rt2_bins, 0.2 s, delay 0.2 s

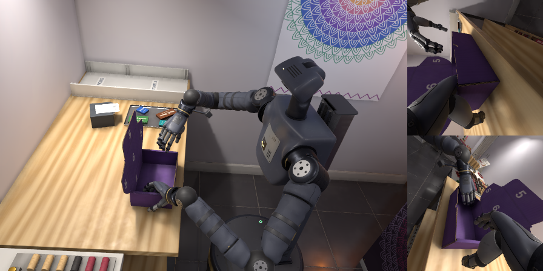R 492 -138 967, 22 7 -97, 56 81 19, 79, tips 15 -1 124, 21 94 126, 4 94 125, -13 95 121, -28 96 107. L 588 96 879, 68 -3 -73, 4 100 0, 44, tips 15 -18 124, 22 -77 125, 4 -77 126, -12 -78 122, -27 -80 109. Base. Camera 587 858 1834, -18 -76 -62, -98 15 9

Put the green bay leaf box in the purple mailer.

0 128 128 128 128 128 128 43 128 128 128 128 128 128 128 128 128 128 128 128 128 128 128 127 127 158 129 130 132 136 128 128 128 128 128 128 128 128 128 128 128 128 128 128 128 128 128 128
